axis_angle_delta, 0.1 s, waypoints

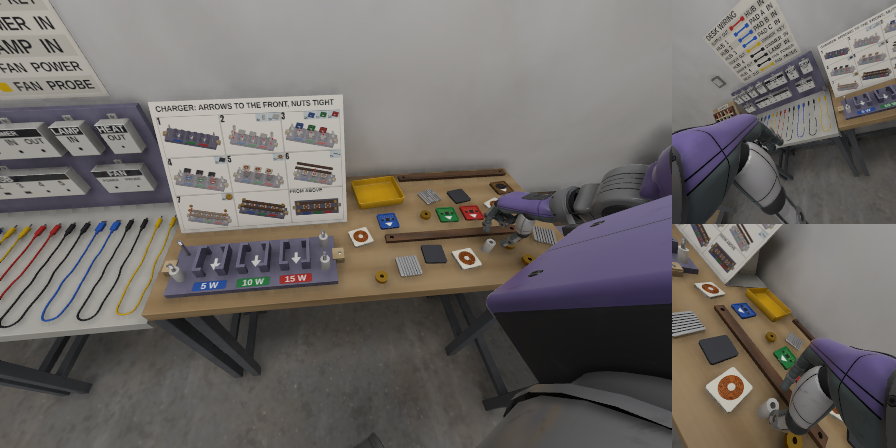R 264 -535 59, 1 0 -100, 100 -7 1, 17, tips 15 24 124, 15 69 126, 6 44 74, -10 40 66. L 240 360 377, 0 0 -100, -100 0 0, 96, tips 15 12 123, 21 -106 124, 4 -106 125, -13 -107 122. Base. Head -32 49. Camera 149 -41 502, 56 -35 -75, -53 -85 0

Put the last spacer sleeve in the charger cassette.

right position: 0.0 0.0 -0.2; rotation: 0.06 0.99 0.11 0.1; gripper: 1.7; thumb: 0.0 0.0 0.0; index: 0.0 0.0 0.0; middle: 0.0 0.0 0.0; ring: 0.0 0.0 -0.1
left position: 0.0 0.0 0.0
base: 0.0 0.0 0.0
head: 0.1 -0.1
